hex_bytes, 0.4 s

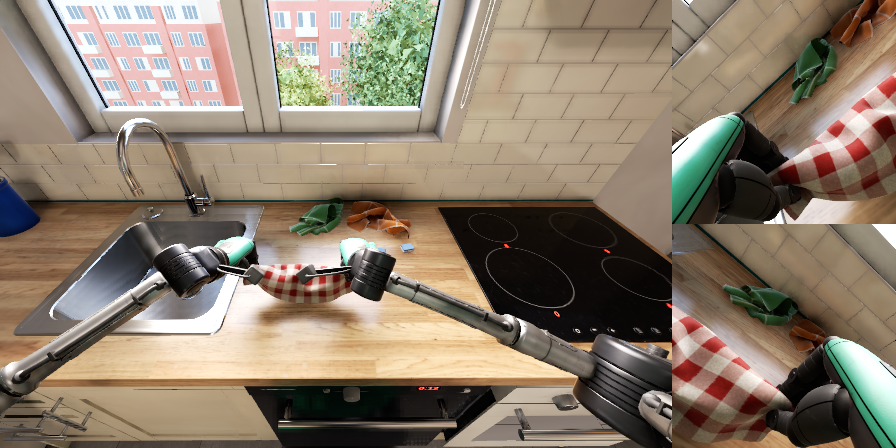R 28 466 389, -3 97 22, -7 -22 97, 1, tips 15 34 126, 21 49 125, 4 49 127, -13 47 122, -28 49 109. L -198 467 393, 3 98 21, -14 22 -97, 0, tips 15 -36 125, 20 -52 126, 2 -50 126, -13 -48 121, -27 -49 109. Base. Head 0 39. Camera 713, 0 64 77, 100 0 0

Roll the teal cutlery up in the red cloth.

7D59D48306E87FE7C1FFF8008008008008008008008008008008008008008008007B864882A9197FE800FFF800800800800800800800800800800800800800800800800800800800800
